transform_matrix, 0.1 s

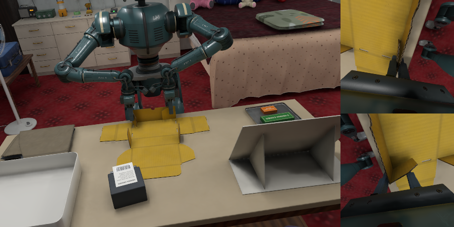R 357 -126 847, 12 -1 -99, 99 -4 12, 44. L 356 74 845, 13 0 -99, -99 5 -13, 6. Base. Camera 1644 -45 1593, -86 8 -51, 13 99 -8
right matrix: 0.044 0.992 0.119 0.357 0.999 -0.043 -0.014 -0.126 -0.008 0.119 -0.993 0.847; gripper: 0.044
left matrix: -0.051 -0.990 0.132 0.356 -0.999 0.051 -0.004 0.074 -0.002 -0.132 -0.991 0.845; gripper: 0.006
base: 0.000 0.000 0.000

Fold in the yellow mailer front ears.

right matrix: 0.043 0.992 0.118 0.356 0.999 -0.041 -0.012 -0.113 -0.007 0.118 -0.993 0.847; gripper: 0.030
left matrix: -0.049 -0.990 0.131 0.356 -0.999 0.049 -0.006 0.073 0.000 -0.131 -0.991 0.845; gripper: 0.000
